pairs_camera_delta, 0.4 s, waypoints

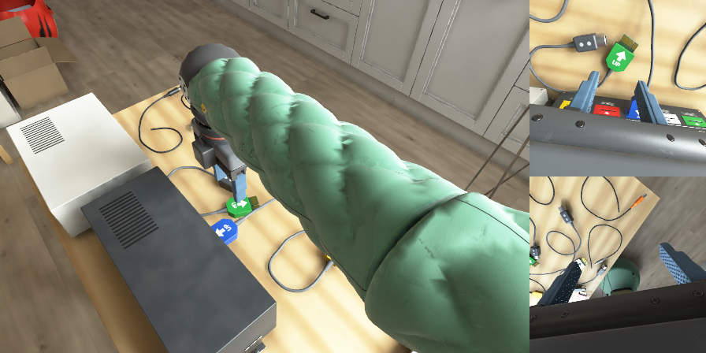R -81 -404 720, 2 65 76, 9 -76 65, 110. L -60 12 611, 2 65 76, 60 60 -53, 51. Camera 556, -2 -65 -76

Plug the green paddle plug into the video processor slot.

R: position x=+0 y=+0 z=+0 rotation rx=+0.0 ry=+0.0 rz=+0.0 | L: position x=-1 y=-3 z=+6 rotation rx=+0.3 ry=+12.3 rz=+14.0
